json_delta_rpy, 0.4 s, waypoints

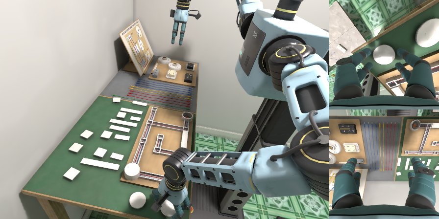R 391 -264 361, 0 0 -100, 0 100 0, 112, tips 19 -66 131, 19 66 131, -19 66 131, -19 -66 131. L 304 412 31, 0 0 -100, 86 -51 0, 54, tips 18 35 131, 19 -35 131, -19 -35 131, -19 35 131. Base. Camera 340 716 658, 6 -79 -62, -98 -15 10

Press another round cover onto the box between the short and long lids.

{"right": {"position": {"x": -0.3, "y": 0.0, "z": 0.0}}, "left": {"position": {"x": -0.3, "y": 0.1, "z": -17.7}, "rotation": {"roll": 0.1, "pitch": -0.1, "yaw": 0.0}, "thumb": {"thumb_x": 0.0, "thumb_y": 0.2, "thumb_z": 0.0}, "index": {"index_x": 0.0, "index_y": 0.0, "index_z": -0.2}, "middle": {"middle_x": 0.0, "middle_y": -0.3, "middle_z": 0.0}, "ring": {"ring_x": 0.0, "ring_y": -0.4, "ring_z": -0.3}}, "base": {"forward": 0.0, "left": 0.1, "turn_left": 0.0}}
